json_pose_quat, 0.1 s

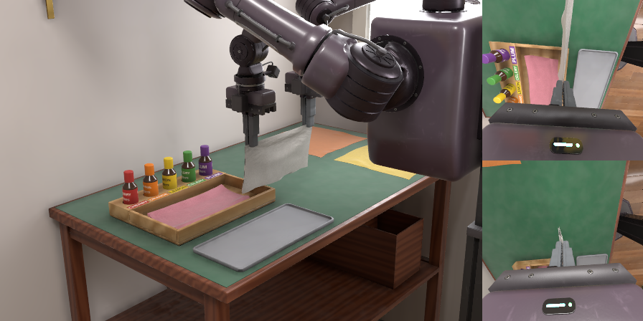R 460 -162 167, -1 -1 -100, -100 3 1, 2. L 468 43 167, 0 0 -100, -100 3 0, 2. Base. Camera -445 1079 598, 64 -70 -33, -74 -67 -3
{"right": {"position": [0.460, -0.162, 0.167], "rotation": [0.005, 0.696, -0.718, 0.000], "gripper": 0.002}, "left": {"position": [0.468, 0.043, 0.167], "rotation": [0.002, 0.697, -0.717, 0.001], "gripper": 0.002}, "base": [0.000, 0.000, 0.000]}

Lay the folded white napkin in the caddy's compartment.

{"right": {"position": [0.462, -0.131, 0.168], "rotation": [0.004, 0.696, -0.718, -0.001], "gripper": 0.000}, "left": {"position": [0.469, 0.074, 0.168], "rotation": [0.001, 0.697, -0.717, 0.000], "gripper": 0.000}, "base": [0.000, 0.000, 0.001]}
